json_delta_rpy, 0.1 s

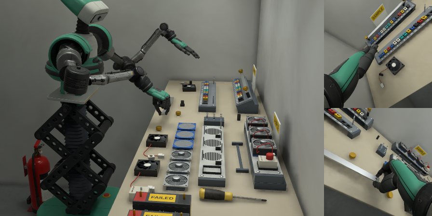R 463 -195 914, 9 4 -100, 100 -1 9, 4, tips 15 33 124, 16 60 125, 7 45 63, -10 43 56, -22 42 51. L 502 441 1036, 1 0 -100, -99 14 -1, 29, tips 55 -104 74, 27 -143 97, 4 -153 102, -17 -145 98, -40 -123 85. Base. Camera 651 -1946 1509, -11 95 -31, 99 11 -1

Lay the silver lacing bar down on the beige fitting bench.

{"right": {"position": {"x": 0.3, "y": -0.4, "z": -7.7}, "rotation": {"roll": -0.1, "pitch": -0.1, "yaw": 0.0}, "grip": 0.00}, "left": {"grip": 0.30}}
